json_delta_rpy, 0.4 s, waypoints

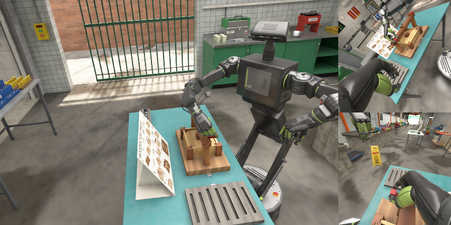R 506 64 225, -45 32 -83, 54 84 4, 5, tips 16 32 124, 17 60 126, 7 45 63, -10 43 55, -21 41 50. L 402 381 310, 1 0 -100, -50 87 -1, 19, tips 15 -30 125, 24 -64 126, 6 -64 125, -10 -41 66, -22 -39 59. Base. Camera 1234 695 903, -50 -71 -49, -80 60 -6

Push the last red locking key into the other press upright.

{"right": {"position": {"x": 17.6, "y": -10.4, "z": -1.8}, "rotation": {"roll": 0.1, "pitch": 0.6, "yaw": 0.0}, "grip": 0.00, "thumb": {"thumb_x": 0.8, "thumb_y": 13.6, "thumb_z": -4.2}, "index": {"index_x": 1.0, "index_y": -14.0, "index_z": -5.5}, "ring": {"ring_x": -0.3, "ring_y": -0.6, "ring_z": 0.7}, "little": {"little_x": 0.1, "little_y": 0.1, "little_z": 0.4}}, "left": {"position": {"x": 0.8, "y": 0.0, "z": -0.2}, "rotation": {"roll": 0.1, "pitch": 0.0, "yaw": 0.0}, "thumb": {"thumb_x": 0.2, "thumb_y": 0.6, "thumb_z": 0.0}, "middle": {"middle_x": 0.2, "middle_y": -0.6, "middle_z": 0.1}, "ring": {"ring_x": 0.0, "ring_y": 0.0, "ring_z": 0.1}, "little": {"little_x": 0.5, "little_y": 0.1, "little_z": -0.5}}, "base": {"forward": 0.1, "left": 0.0, "turn_left": 0.0}}
